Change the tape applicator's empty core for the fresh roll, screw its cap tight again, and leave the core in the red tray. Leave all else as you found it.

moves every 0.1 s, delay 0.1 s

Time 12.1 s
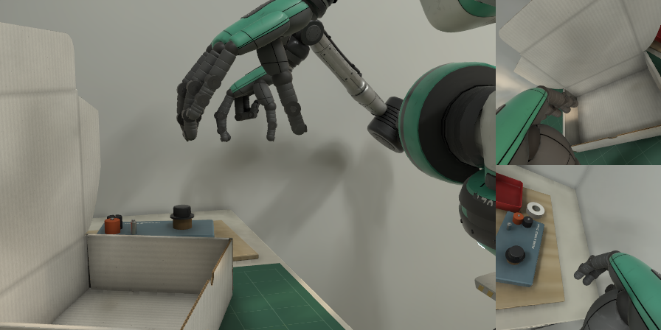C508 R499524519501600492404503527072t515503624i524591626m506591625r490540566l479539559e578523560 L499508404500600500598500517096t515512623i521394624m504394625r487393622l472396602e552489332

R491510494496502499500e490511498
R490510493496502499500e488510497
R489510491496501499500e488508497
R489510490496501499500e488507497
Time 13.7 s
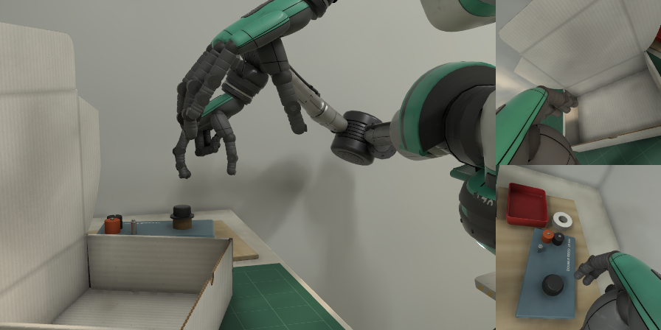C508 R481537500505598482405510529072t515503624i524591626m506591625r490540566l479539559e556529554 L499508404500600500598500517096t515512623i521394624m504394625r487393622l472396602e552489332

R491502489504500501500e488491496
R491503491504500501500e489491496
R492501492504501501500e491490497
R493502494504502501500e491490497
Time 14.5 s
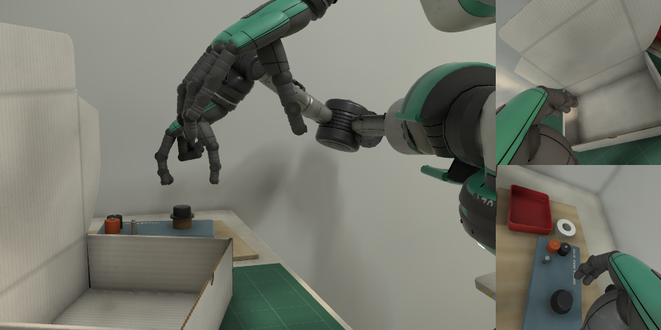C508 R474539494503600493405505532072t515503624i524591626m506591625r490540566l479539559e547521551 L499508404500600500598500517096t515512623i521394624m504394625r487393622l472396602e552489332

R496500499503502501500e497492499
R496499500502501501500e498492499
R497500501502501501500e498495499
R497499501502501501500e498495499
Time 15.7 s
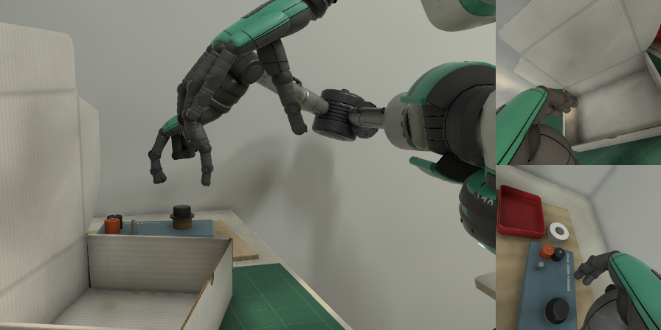C508 R471539495500600500406500535072t515503624i524591626m506591625r490540566l479539559e546517550 L499508404500600500599500517096t515512623i521394624m504394625r487393622l472396602e552489332

R500501500500518500500t500513500i500489500m500488500
R500501500500530500500t500512500i500489500m500488500
R500503499500538500500t500511500i500489500m500488500e472495479
R500502498501538499500t500503500i500495500m500495500e476476481
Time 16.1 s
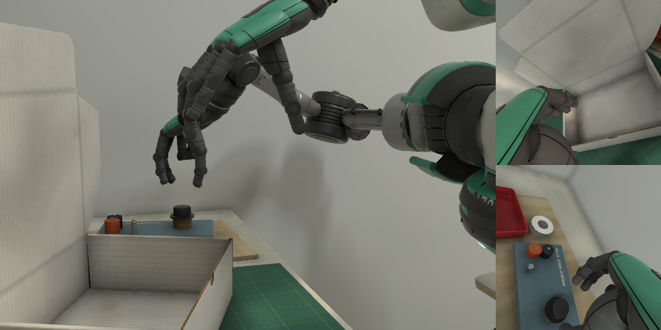C508 R471539495500600499421500561048t515516624i524580626m506579625r490540566l479539559e541517547 L499508404500600500598500517096t515512623i521394624m504394625r487393622l472396602e552489332

R500501498501533500500t500502500i500495500m500496500e484460484
R500500499501529500500e490456486
R501501500500529500500t501511498i500493498m500493498r500500498l500500499e492457483 Le501499500
R501503500500537499500t500501500i500498500m500499500r499500500l500500501e490454475
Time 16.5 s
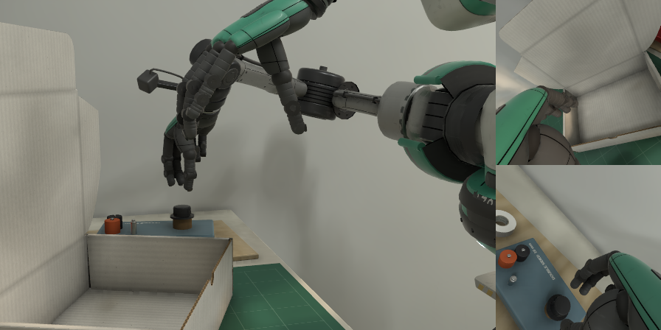C508 R471540494500600500456500590039t515519624i524573626m506573625r490540566l479539559e534505540 L499508404500600500599500517096t515512623i521394624m504394625r487393622l472396602e552489332

R500503501500546500500t500499500i500501500m500501500r500500501l500500501e487454466
R499501500500551500500m500503501r500500501e487459462
R500502500500550500500e487471463
R501502500500543500500e489481469
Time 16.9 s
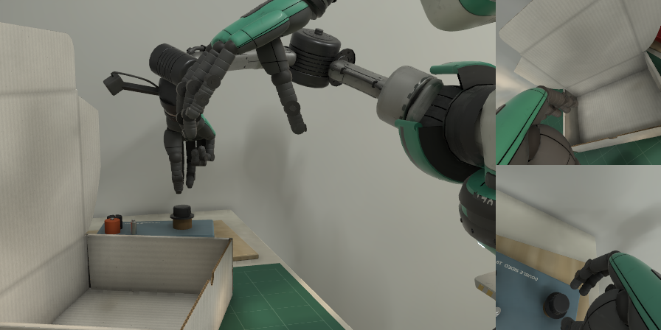C508 R471541494500600500525500597037t515521624i524573625m506573625r490540566l479539560e528485524 L499508404500600500598500517096t515512623i521394624m504394625r487393622l472396602e552488332

R500502501500536500500e492489477
R500502501500526500500e494494484
R501502500500518499500
R501500499500509500500
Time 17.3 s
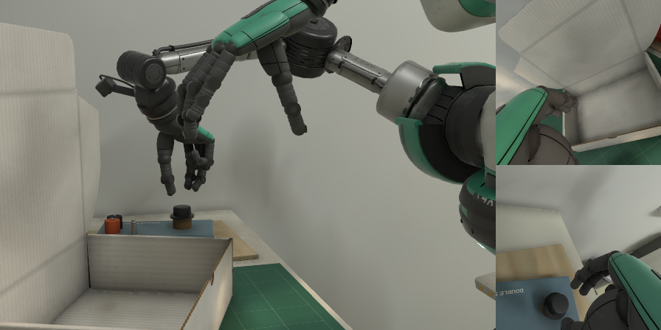C508 R471542495500600501559500581037t515520624i524573625m506573625r490540566l478539560e526482518 L499508404500600500599500517096t515512623i521394624m504394625r487393622l472396602e552489332

hold
hold
hold
R499505503499500499500
R498511506e499503501
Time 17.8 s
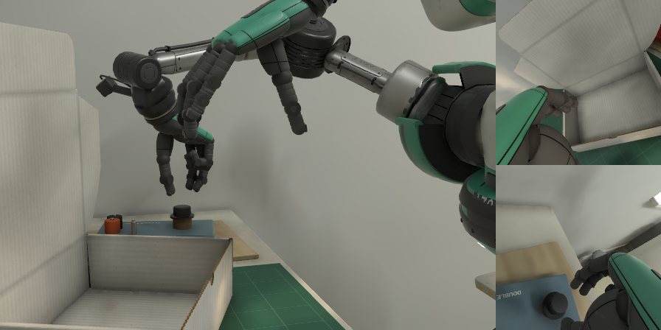C508 R471542495500600501563500578037t515520624i524573625m506573625r490540566l478539560e525483517 L499508404500600500599500517096t515512623i521394624m504394625r487393622l472396602e552488332

R498519506e498505501
R499521503e498507502
R500519501e497507501
R500513501e498505501
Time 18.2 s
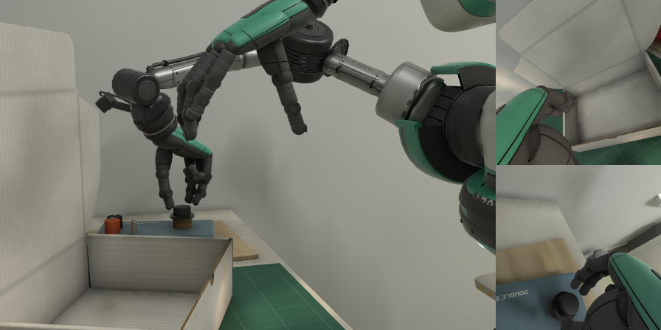C508 R470550496501600500563500577037t515520624i524573625m506573625r490540566l478539560e524485517 L499508404500600500598500517096t515512623i521394624m504394625r487393622l472396602e552489332

R500506500e499502500
hold
hold
hold
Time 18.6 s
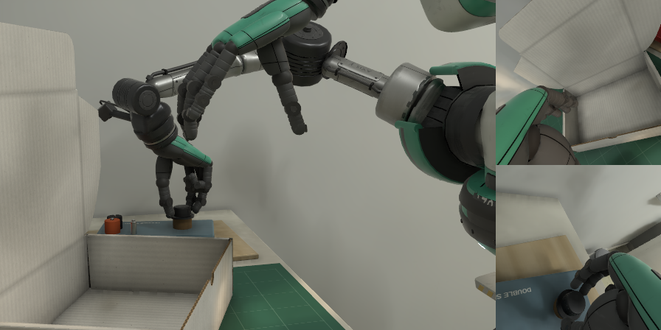C508 R470552496501600500563500578037t515520624i524573625m506573625r490540566l478539560e524486517 L499508404500600500599500517096t515512623i521394624m504394625r487393622l472396602e552488332

hold
Rt500505500i500495500m500494500
Rt500511500i500489500m500489500
Rt500511500i500489500m500490500
Rt500503500i500498500m500499499
R500500500t500506499i499497499m500496498r500500499l500500499
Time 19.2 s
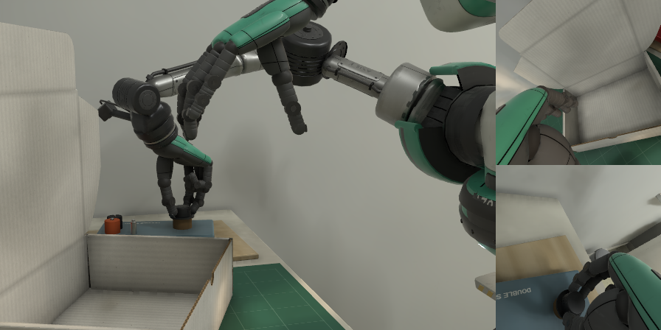C508 R471552496501600500563500578024t515527625i524566626m506566626r490540566l478539560e524486517 L499508404500600500599500517096t515512623i521394624m504394625r487393622l472396602e552488332

Rt502520493i498490496m500489495r500500497l500500497
Rt504532487i498483494m499482493l501500497
Rt504534484i498482493m499481491r500500497l501501497
Rt504535484i497481493m499481491r500500497l501501497
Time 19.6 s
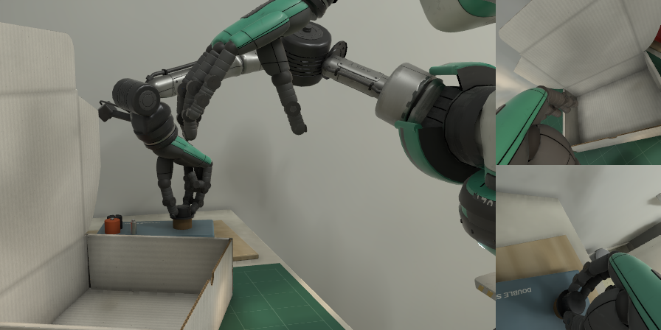C508 R470552496501600500563500578020t515529624i524565625m505565625r490540564l479539557e524486517 L499508404500600500598500517096t515512623i521394624m504394625r487393622l472396602e552488332

Rr500500497
Rr500500497l500500498
Rm501482492r500500497l500500498
hold
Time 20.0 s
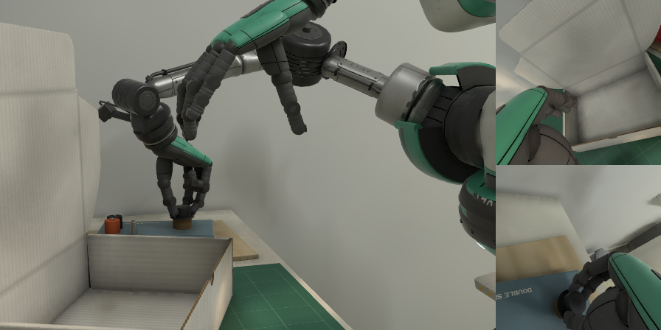C508 R470552496501600500563500578020t515529624i524564625m504564625r490540559l479540554e524486517 L499508404500600500598500517096t515512623i521394624m504394625r487393622l472396602e552488332

Rr500501498l500501498
hold
hold
Rr500501499l500501499
R501498500
hold
Rr499501499
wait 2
R501499500500498500500
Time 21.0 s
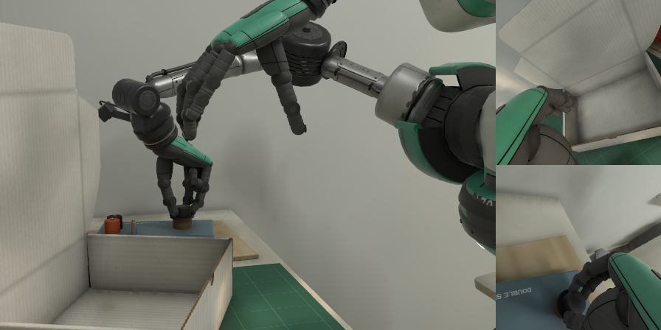C508 R470552496501600500563500578020t515529624i524564625m505564625r490542556l478542551e524486517 L499508404500600500599500517096t515512623i521394624m504394625r487393622l472396602e552488332

R501501500500496500500
R500503500499492500500
R500505501499490501500
R499506501500486501500t502534485r500501499
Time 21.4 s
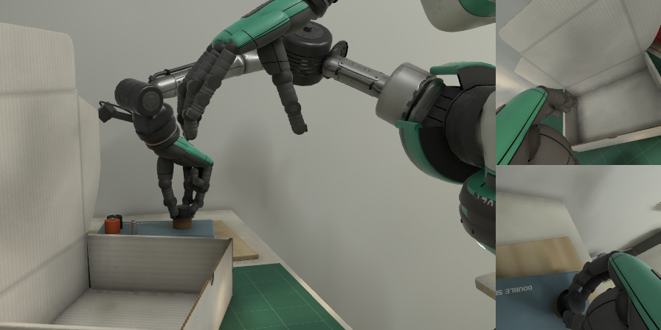C508 R471552496501600500556500583020t517529624i524565625m505563625r490542556l478542551e524486518 L499508404500600500599500517096t515512623i521394624m504394625r487393622l472396602e552488332

R499506501500483500500
R498506501499479500500t499535484
R498505501499475500500
R497506501499470500500t496535484m501485493
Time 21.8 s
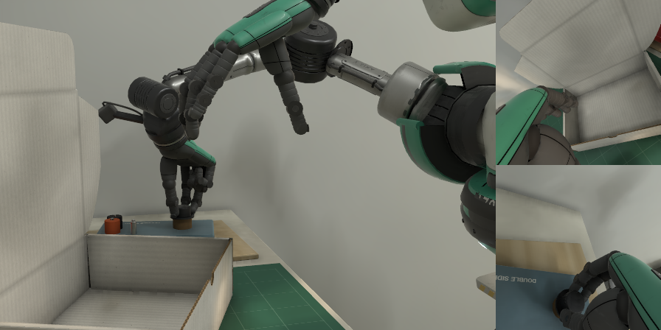C508 R471552496500600500532500595020t520529624i523565625m504562625r490543556l478542551e527485522 L499508404500600500599500517096t515512623i521394624m504394625r487393622l472396602e552489332

R497506501499466500500
R498505501499464500500
R499505501499464500500
R500505501500471500500
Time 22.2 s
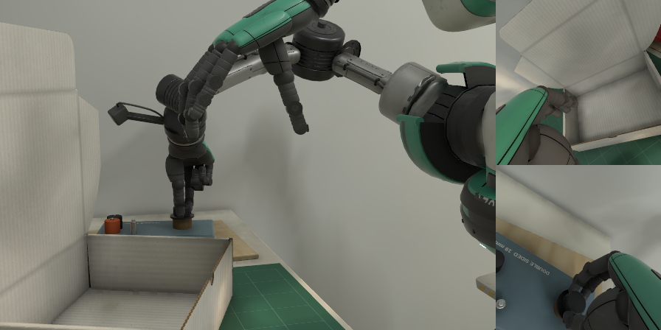C508 R471553497500600500487500599020t514528624i524564625m505564625r490543556l478542551e532484529 L499508404500600500599500517096t515512623i521394624m504394625r487393622l472396602e552489332

R500505500500484500500
hold
hold
R500505501499499499500
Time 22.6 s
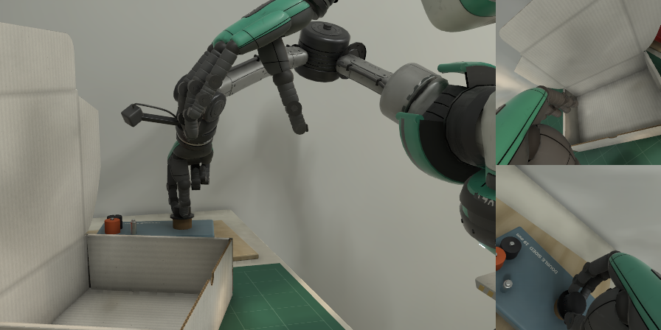C508 R471553496500600501473499596020t513529624i524563625m505564625r490543556l478542551e534485532 L499508404500600500598500517096t515512623i521394624m504394625r487393622l472396602e552489332

R500504501499495499500
R500503501499489500500
R500503501499478500500t503535485i497483494
R500503501499467500500
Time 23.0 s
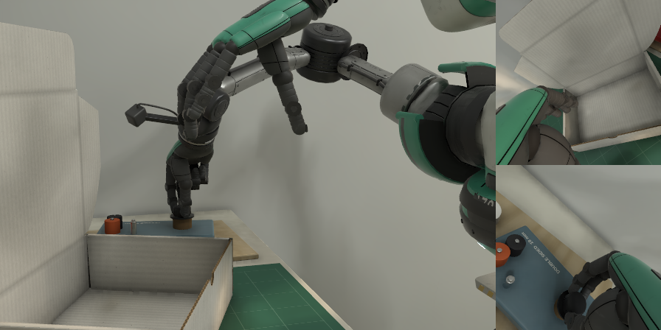C508 R471553496500600500459500591020t513528624i524563625m505564625r490543556l478542551e537486535 L499508404500600500599500517096t515512623i521394624m504394625r487393622l472396602e552489332

R500502502499456500500
R500502502499448500500
R500502502500443500500
R501502502500442500500t503534486i498484495m500484494
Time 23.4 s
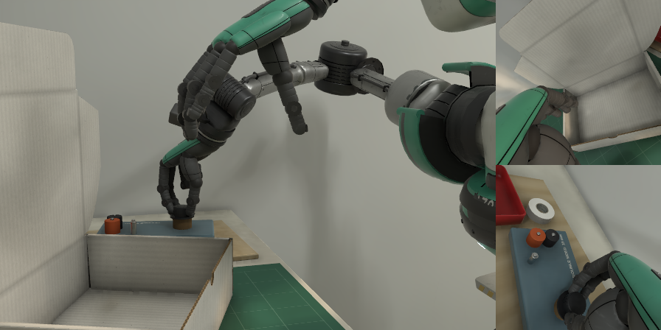C508 R471553496501600500411501546020t513528624i523563625m505564625r490543556l478542551e549496549 L499508404500600500599500517096t515512623i521394624m504394625r487393622l472396602e552489332

R501503503500443500500
R500503502500443500500
R500503502500443500500t503532487i497485495m500485494
R500504502500442499500t502531488
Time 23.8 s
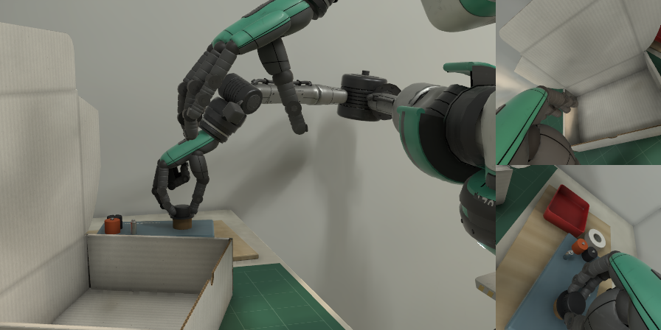C508 R471553496500600500404501471020t514528624i524564625m505564625r490543556l478542551e560509556 L499508404500600500599500517096t515512623i521394624m504394625r487393622l472396602e552488332

R500504502500442499500t502530488i497486495m500486494
R500504501500443499500
R500504501500443500500t502529489
R499504501500442500500t503531488i498485495m501485494
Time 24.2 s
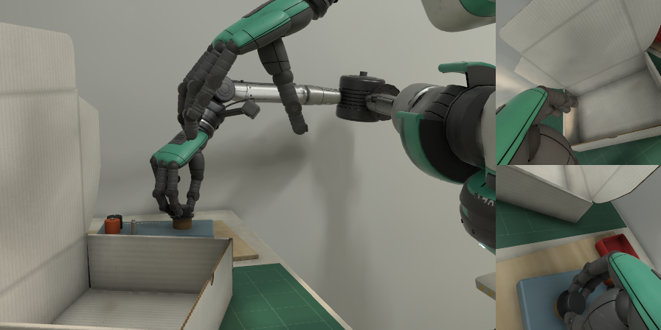C508 R471552496500600500452500412020t514528624i523564625m505564625r490543556l478542551e555506554 L499508404500600500599500517096t515512623i521394624m504394625r487393622l472396602e552488332

R499503501500442499500t503533486i498484494m501484493
R499503500500442499500
R500504500500442499500m499484494
R500503500500442500500t503532487m499485494
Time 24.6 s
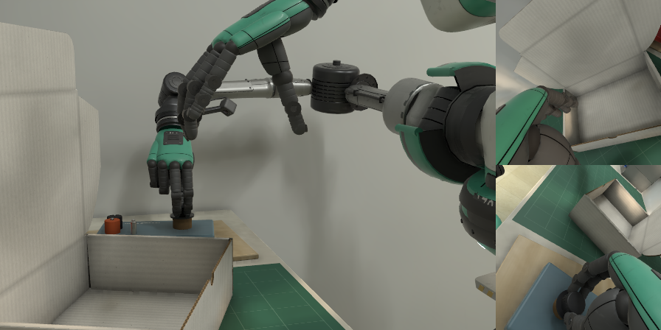C508 R471552496499600499529500404020t514528624i524563625m507564625r490543556l478542551e539502543 L499508404500600500599500517096t515512623i521394624m504394625r487393622l472396602e552488332

R500503500500442500500
R500503499500442500500t504533486
R500503499500443500500
R500503499500443500500
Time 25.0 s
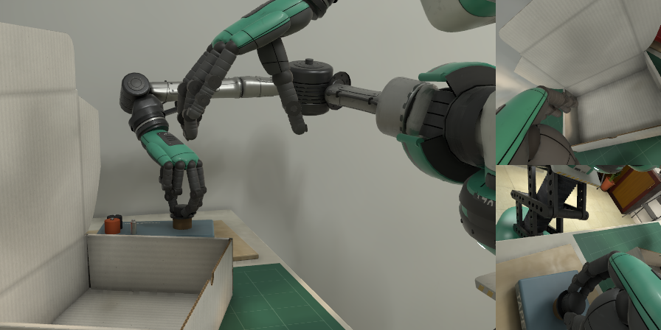C508 R471552496499600498583499444020t514528624i524563625m506564625r490543556l478542551e528502532 L499508404500600500599500517096t515512623i521394624m504394625r487393622l472396602e552488332

R500503498500444499500
R500502499501452499500
R500502499501463500500t503535485i497484495m499485494
R500502499500479500500
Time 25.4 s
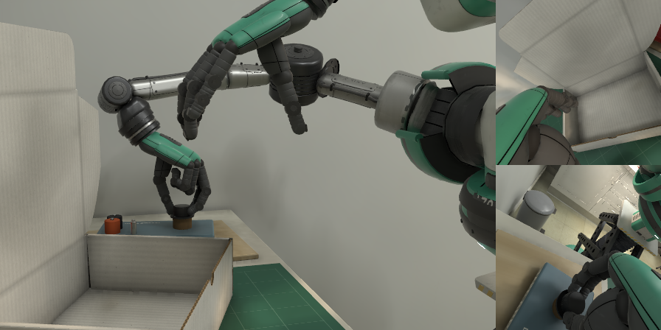C508 R471552496501600498600499510020t515528624i524564625m506564625r490543556l478542551e521496520 L499508404500600500599500517096t515512623i521394624m504394625r487393622l472396602e552488332

hold
R501502499500498500500t502533486
hold
hold
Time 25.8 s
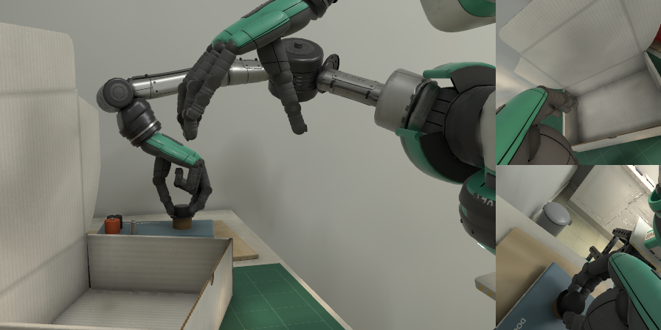C508 R471552496502600498597499522020t516528624i525564625m506563625r490543556l478542551e521493518 L499508404500600500599500517096t515512623i521394624m504394625r487393622l472396602e552488332

R500499499501503501500t501517495i498492498m500493497
R500499499501508502500t500501500i500499500m500499500e501496500
R501499499501520502500t500499500i500501500m500501500
R501499499501533501500t500499500i500501500m500501500e503509513
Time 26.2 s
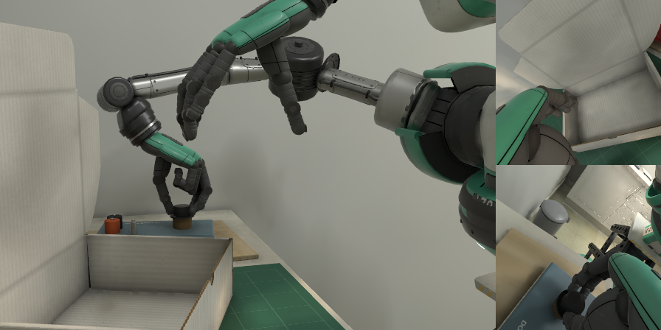C508 R471552496500600500599500515023t515527624i525565626m506565626r490543556l478542551e521493518 L499508404500600500598500517096t515512623i521394624m504394625r487393622l472396602e552489332

R500500500500545500500t500499500i500502500m500502500
R500500501499553500500t501499500i500502500m500502500
R500500502499556500500t501495500i499506500m500506500r500499504l501498502
R501499502499557500500t500496500m500506500r500499503l500499503e527512541
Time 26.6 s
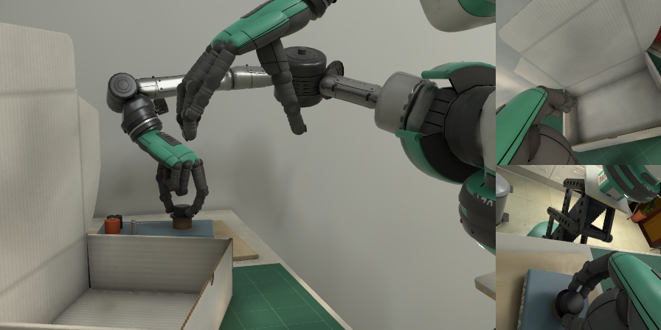C508 R470552496500600500589500454028t515524624i525568626m506567626r490543556l478542551e524496525 L499508404500600500599500517096t515512623i521394624m504394625r487393622l472396602e552488332

R501499501500557500500i499503500r500498506l501498505
R500499501500557500500t499500500r500499504l500499504
R500499500499557501500
R501499500499557501500r500500502l500500502
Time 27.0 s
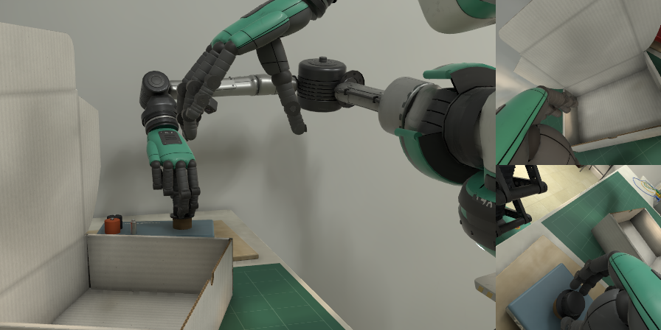C508 R470552496501600501531500405036t515521624i524572626m506572626r490541562l478540556e535501540 L499508404500600500598500517096t515512623i521394624m504394625r487393622l472396602e552489332

R501499500500558501500r500500502
R500499500500557501500r500500502l501500502
R500499500499556501500r500500502
R501499500499555501500
